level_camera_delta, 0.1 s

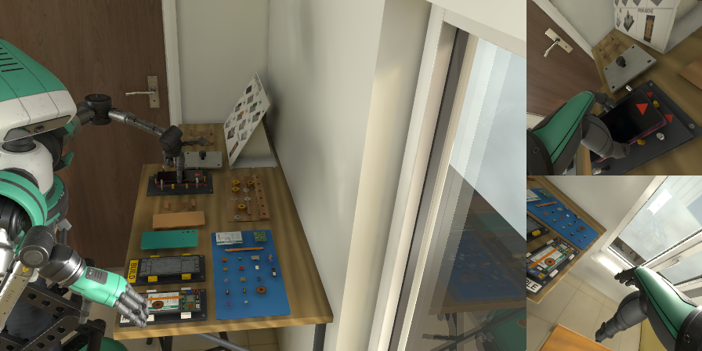R -283 732 724, 0 100 0, 99 0 13, 96, tips 15 -12 123, 21 106 124, 4 106 125, -13 107 122, -28 104 102. L -281 866 1559, 0 100 -1, 12 -1 -99, 73, tips 16 -3 125, 24 -91 125, 6 -91 126, -10 -41 61, -21 -40 55. Base. Camera 1761, 1 48 88, 100 -3 0

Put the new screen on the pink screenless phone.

R500500500 L501504502500500500485t500495500i500502500m500503500r500500500l500500500 B500500500
